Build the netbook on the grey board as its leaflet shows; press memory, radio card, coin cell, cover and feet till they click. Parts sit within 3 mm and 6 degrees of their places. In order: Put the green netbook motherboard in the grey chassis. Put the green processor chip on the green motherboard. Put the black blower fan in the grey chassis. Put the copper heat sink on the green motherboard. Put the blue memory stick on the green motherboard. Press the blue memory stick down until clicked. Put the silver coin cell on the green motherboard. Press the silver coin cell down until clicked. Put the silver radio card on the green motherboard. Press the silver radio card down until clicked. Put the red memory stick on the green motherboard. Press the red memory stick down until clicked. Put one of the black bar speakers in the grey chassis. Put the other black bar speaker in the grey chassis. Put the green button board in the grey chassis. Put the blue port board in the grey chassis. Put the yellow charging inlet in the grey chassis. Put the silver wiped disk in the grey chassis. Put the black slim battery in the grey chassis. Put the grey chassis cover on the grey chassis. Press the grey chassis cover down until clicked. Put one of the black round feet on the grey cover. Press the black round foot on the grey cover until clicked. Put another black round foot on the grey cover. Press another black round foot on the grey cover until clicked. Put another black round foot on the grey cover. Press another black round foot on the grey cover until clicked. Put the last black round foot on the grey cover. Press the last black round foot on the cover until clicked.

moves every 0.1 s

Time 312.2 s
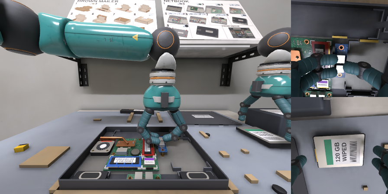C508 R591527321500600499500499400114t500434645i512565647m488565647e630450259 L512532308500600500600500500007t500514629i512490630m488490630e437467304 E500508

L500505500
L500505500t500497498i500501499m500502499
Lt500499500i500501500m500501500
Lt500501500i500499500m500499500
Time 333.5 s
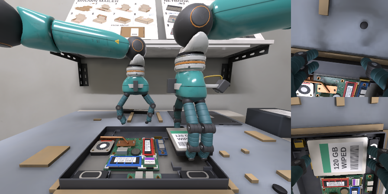C508 R523527303500600500500500400095t500442646i512554647m488554647e597454295 L494526334500600501600500508073t500546646i512456647m488456647e425463303 E500508

R500511500
hold
hold
hold
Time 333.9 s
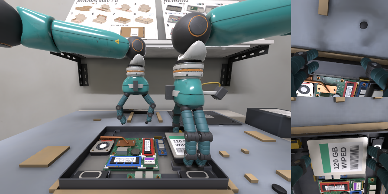C508 R523529303500600500500500400095t500442646i512554647m488554647e596455295 L494526334500600501600500508073t500546646i512456647m488456647e425463303 E500508

R500501500500500501500t500515501i500489501m500489501
R500502500t500513501i500490501m500490501
Rt500511501i500491501m500492501
Rt500510501i500492501
Ri500492500m500492500
R500500500t500509501m500493500
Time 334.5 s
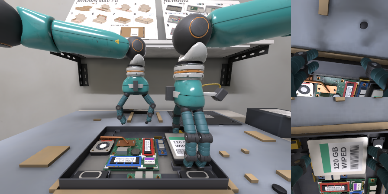C508 R523530303499600500500500400095t500442646i512554647m488554647e597456295 L494526334500600501600500508073t500546646i512456647m488456647e425463303 E500508

Rt500506500i500494500m500495500
Rt500502500i500498500m500498500
Rt500499500i500501500m500501500
Rt500499500i500503500m500503500
Rt500497500i500504500m500504500
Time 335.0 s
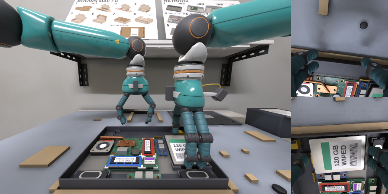C508 R523530303499600500500500400099t500440645i512556647m488556647e597456295 L494526334500600501600500508073t500546646i512456647m488456647e425463303 E500508

hold
Rt500499500
Ri500502500
R500499500t500501500m500501500
R500493497
R500487494t500501500e501489498
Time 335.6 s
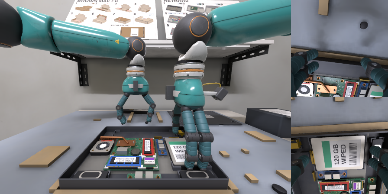C508 R523529303499600500500500400103t500439645i512559647m488559647e597455295 L494526334500600501600500508073t500546646i512456647m488456647e425463303 E500508

R500488488
R500493483
R500497487
hold
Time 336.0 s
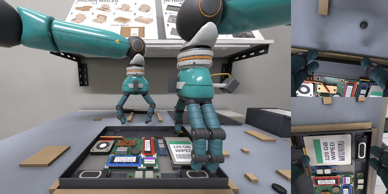C508 R523525298499600500500500400103t500439645i512559647m488559647e597452294 L494525334500600501600500508073t500546646i512456647m488456647e425463303 E500508

hold
R500500500499500500500
hold
hold
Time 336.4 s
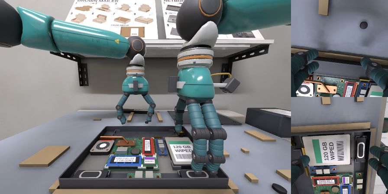C508 R523525297499600499500499400103t500439645i512559647m488559647e597452294 L494525334500600501600500508073t500546646i512456647m488456647e425463303 E500508

B500500499
B500500492
B500500479
B500500464
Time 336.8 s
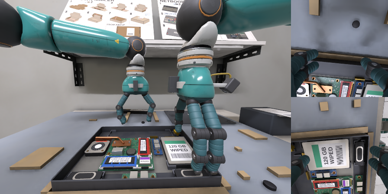C508 R523525297499600499500499400103t500439645i512559647m488559647e596452295 L494525334500600501600500508073t500546646i512456647m488456647e423463302 E500508

B500501450
B500501439
B500501432
B500500428
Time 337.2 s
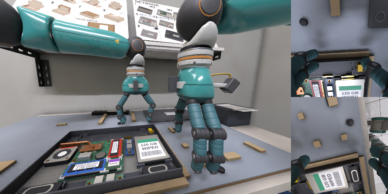C508 R523525297499600499500499400103t500439645i512559647m488559647e595452297 L494525334500600500600500508073t500546646i512456647m488456647e422463301 E500508

B500500427
B500500431
B500501437
B500501447
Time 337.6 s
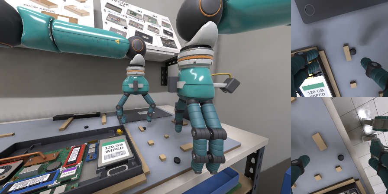C508 R523525297499600499500499400103t500439645i512559647m488559647e596452296 L494525334500600500600500508073t500546646i512456647m488456647e423463301 E500508

B500500459
B500500473
B500500488
hold
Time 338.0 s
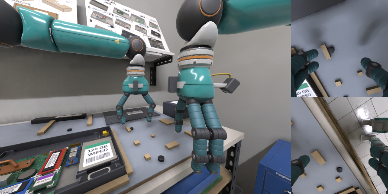C508 R523525297499600499500499400103t500439645i512559647m488559647e597452294 L494525334500600501600500508073t500546646i512456647m488456647e425463303 E500508

hold
B500500499
Le500512500
Le501521500
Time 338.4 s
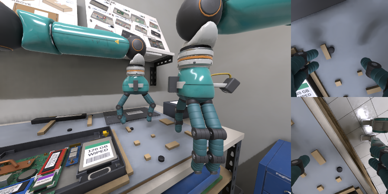C508 R523525297499600499500499400103t500439645i512559647m488559647e597452294 L494525334500600501600500509073t500546646i512456647m488456647e424465303 E500508

Le502523500
hold
hold
Le501503500
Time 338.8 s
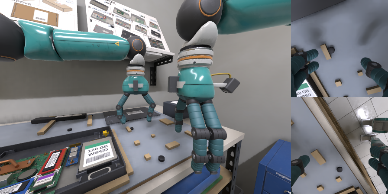C508 R523525297499600499500499400103t500439645i512559647m488559647e597452294 L494525334500600501600500509073t500546646i512456647m488456647e425471303 E500508

hold
hold
hold
L496497501500497500500t500495494i500506491m500507491
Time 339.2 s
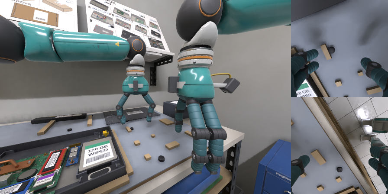C508 R523525297499600499500499400103t500439645i512559647m488559647e597452294 L493525334500600500600500509072t500546646i512456647m488456646e425472303 E500508

L488495503500493500500t500491489i500512484m500512484
L473496508500484500500t500488484i500511485m500511485
L459500512500476500500t500490493i500499501m500499501
L448502514500470500500t500494499i500501502m500501502
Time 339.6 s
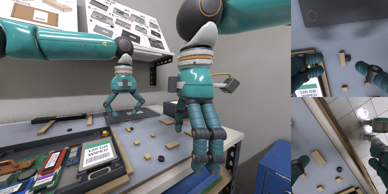C508 R523525297499600499500499400103t500439645i512559647m488559647e597452294 L480524338500600501593499536049t500532633i512465636m488466636e417471301 E500508

L444503515500467500500t500503502i500502497m500501497
L442502516500465500500t500503498i500503494m500503494
L442502517500465500500t500500496i500500498m500500498
L441503517500465500500t500494497i500502500m500502500
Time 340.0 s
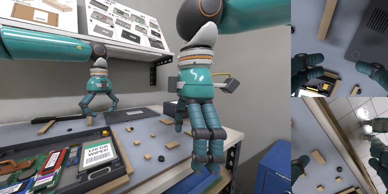C508 R523525297499600499500499400103t500439645i512559647m488559647e597452294 L455525345500600501564499577047t500533631i512468632m488468632e402471294 E500508

L441503517500465500500t500499498i500500499m500500499
L442503516500465500500t500499501i500502499m500502499
L442502516500465500500t500493497i500507496m500507496
L442502517500465500500t500501499i500499499m500499499
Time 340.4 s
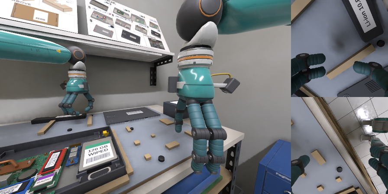C508 R523525297499600499500499400103t500439645i512559647m488559647e597452294 L430527352501600500516500599038t500528630i512473630m488473630e392470287 E500508

L443502517500466501500i500498500m500498500
L447503515500469501500
L453502513500472500500
L466501510500480500500
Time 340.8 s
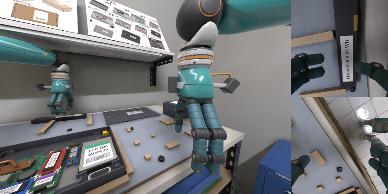C508 R523525297499600499500499400103t500439645i512559647m488559647e598452294 L408528358501600500472500596045t500532629i512469631m488469630e389470285 E500508

L480501506500488501500
L491500503501494501500
hold
hold
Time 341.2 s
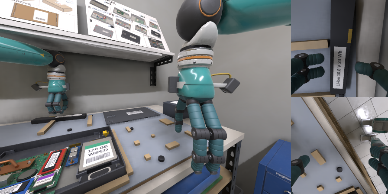C508 R523525297499600499500499400103t500439645i512559647m488559647e597452294 L404528359500600501464500593045t500532629i512469631m488469630e389470285 E500508

hold
L499507500
L498513500
L499516500
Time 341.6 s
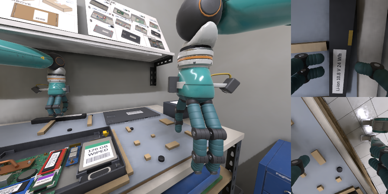C508 R523525297499600499500499400103t500439645i512559647m488559647e597452294 L404531359500600501465499594045t500532629i512469631m488469630e389471285 E500508

L500513500
L500508500
hold
hold
Lt500494500i500504500m500504500
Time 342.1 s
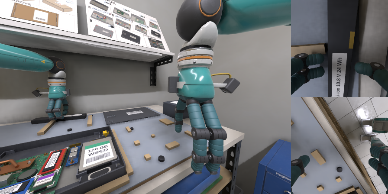C508 R523525297499600499500499400103t500439645i512559647m488559647e597452294 L404534359500600501465499594045t500532629i512469631m488469630e390473285 E500508

Lt500493500i500505500m500505500
Li500505500
Li500505500m500505500
Lt500498500i500505500m500505500
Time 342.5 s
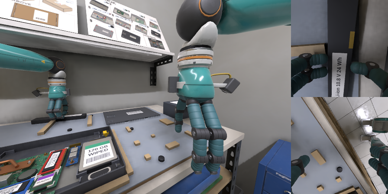C508 R523525297499600499500499400103t500439645i512559647m488559647e597452294 L404534359500600501465499594033t500525630i512475631m488475630e390473285 E500508

Lt500498500i500505500m500505500
Lt500502500i500501500m500500501
Lt500499498i500502498m500502499
Li500502499m500501499
Lt500497499i500503499m500503499
L500500500
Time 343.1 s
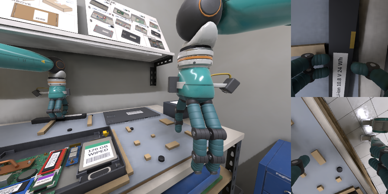C508 R523525297499600499500499400103t500439645i512559647m488559647e597452294 L404534359500600501465499594031t500526629i512478630m488477630e390473285 E500508

L500498500
L500495500t500496499i500503500
L500488500m500503499
L500482500t500495498i500504499
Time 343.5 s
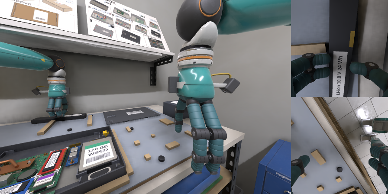C508 R523525297499600499500499400103t500439645i512559647m488559647e597452294 L404532359500600501465499594027t500523629i512480630m488479630e389471285 E500508

L500484500t500496499i500504499m500504499
L500489500t500498501i500503500m500502501
L500494500t500497502i500504501m500503502
Lt500497501i500504501m500503501
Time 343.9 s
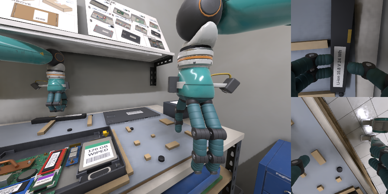C508 R523525297499600499500499400103t500439645i512559647m488559647e597452294 L404526359500600501465499594020t500520629i512483630m488482630e389469285 E500508

Lt500496500i500504500m500505500
Lt500496500i500505500m500505500
Lt500496500i500505500m500505500
L500500500t500496500i500505500m500505500
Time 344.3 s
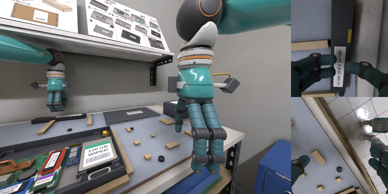C508 R523525297499600499500499400103t500439645i512559647m488559647e597452294 L404526359500600501465499594010t500515629i512489631m488488631e389469285 E500508

Lt500496500i500505500m500505500
Lt500496500i500505500m500505500
Lt500502500i500496500m500496500
Lt500512500i500485500m500486500
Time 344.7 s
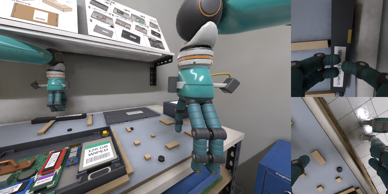C508 R523525297499600499500499400103t500439645i512559647m488559647e597452294 L404526359500600501465499594002t500512630i512493631m488492631e389469285 E500508

Lt500520500i500477500m500478500
Lt500517501i500481500m500481500
Li500488500
hold
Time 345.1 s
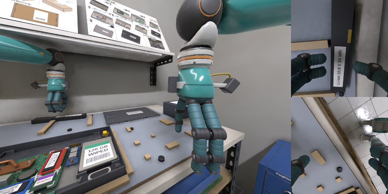C508 R523525297499600499500499400103t500439645i512559647m488559647e597452294 L404526359500600501465499594043t500531630i512471631m488471631e389469285 E500508

hold
Lt500500499
Lt500500499
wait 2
L502504501
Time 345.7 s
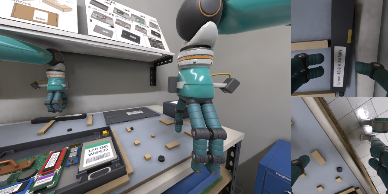C508 R523525297499600499500499400103t500439645i512559647m488559647e597452294 L404526359500600501465499594046t500532629i512469631m488469631e389469285 E500508

L503509502
L505514502
L505517503
L503515502
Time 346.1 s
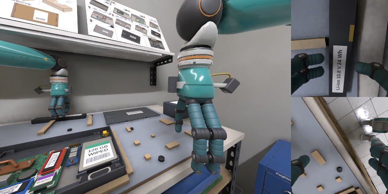C508 R523525297499600499500499400103t500439645i512559647m488559647e597452294 L406533360500600500465500594046t500532629i512469631m488469631e391472286 E500508

L501510501
L500505500
hold
hold
Lt500494500i500504500m500504500
